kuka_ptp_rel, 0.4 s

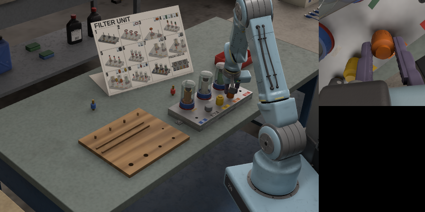R joints 79 31 -19 120 18 25 -26, 24 -469 912, -3 -19 -98, -99 12 1, 28. Torso joints 511. Base. Camera 802 1040 1918, -26 -80 -55, -96 29 4

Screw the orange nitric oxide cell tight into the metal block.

PTP_REL {A1 -17.12, A2 7.18, A3 -21.13, A4 -4.19, A5 4.60, A6 9.87, A7 35.28}
GRIP(19.6)
